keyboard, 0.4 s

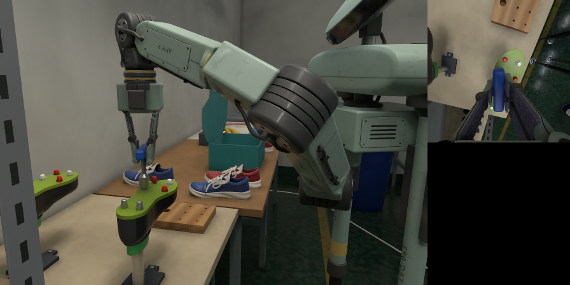R -148 167 676, 0 100 0, 100 0 3, 16. Camera 420, 0 21 98, 100 0 0

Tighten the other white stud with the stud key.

> q46 x16
